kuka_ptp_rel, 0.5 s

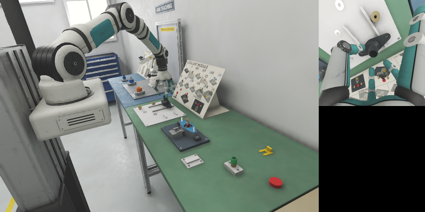R joints -44 63 63 0 54 43, 549 479 103, 0 -1 -100, 100 3 0, 65, tips 0 -40 147, 113 -37 129, 24 32 147, -24 33 147, -111 -36 131. Torso joints 831. Base. Camera 161 -628 515, 27 88 -40, 94 -33 -11

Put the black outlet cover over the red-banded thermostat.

PTP_REL {A1 -0.24, A2 0.99, A3 -0.97, A4 -0.01, A5 -0.01, A6 0.25}
GRIP(59.5)
SET_thumb({thumb_x 0.0, thumb_y 3.5, thumb_z 0.1})
SET_middle({middle_x -3.4, middle_y -3.3, middle_z 0.1})
SET_ring({ring_x 3.4, ring_y -3.4, ring_z 0.1})
